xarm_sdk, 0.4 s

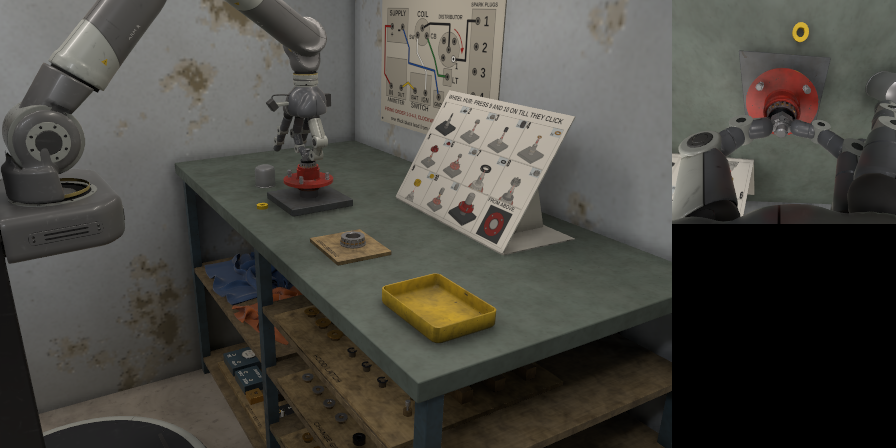R 653 130 119, 0 0 -100, 5 100 0, 20, tips 0 -26 157, 30 118 162, 0 18 159, -30 115 165. Base. Camera -48 -1168 484, 48 80 -35, 85 -52 -1
arm.set_servo_cartesian([653.0, 130.3, 118.7, 180.0, -0.1, 177.3])
arm.set_gripper_position(112)
arm.move_thumb(0.0, -25.7, 157.1)
arm.move_index(30.3, 118.3, 162.5)
arm.move_middle(0.0, 17.6, 159.4)
arm.move_ring(-30.3, 115.0, 165.2)
base.move(0.0, 0.0, 0.0)

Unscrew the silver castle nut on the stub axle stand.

arm.set_servo_cartesian([652.6, 129.5, 119.6, 179.9, -0.1, 211.6])
arm.set_gripper_position(26)
arm.move_thumb(0.0, -7.9, 149.1)
arm.move_index(30.3, 105.5, 171.1)
arm.move_middle(0.0, -9.4, 142.5)
arm.move_ring(-30.3, 109.0, 169.3)
